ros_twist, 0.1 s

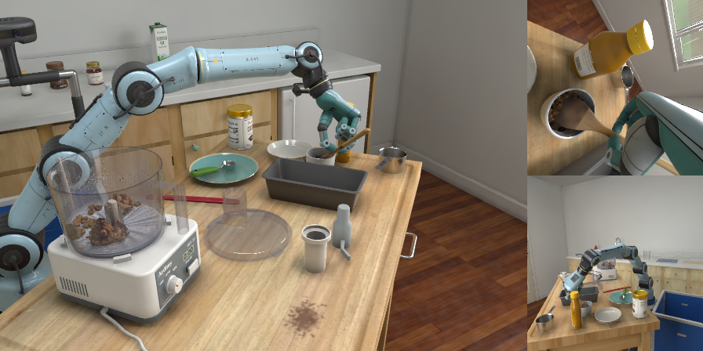R 457 804 88, 45 -36 -82, 26 93 -26, 0, tips 21 43 128, 23 66 129, 8 53 75, -12 52 67, -26 50 61. Camera 1378 110 592, -80 41 -45, 46 89 -1

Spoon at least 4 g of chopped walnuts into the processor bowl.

twist: {linear: {x: 0.014, y: -0.005, z: -0.016}, angular: {x: 0.04, y: 0.36, z: 0.01}}
gripper: {position: 0.000}
thumb: {thumb_x: 0.000, thumb_y: 0.000, thumb_z: 0.000}
index: {index_x: 0.000, index_y: 0.000, index_z: 0.000}
middle: {middle_x: 0.000, middle_y: 0.000, middle_z: 0.000}
ring: {ring_x: 0.000, ring_y: 0.000, ring_z: 0.000}
little: {little_x: 0.000, little_y: 0.000, little_z: 0.000}
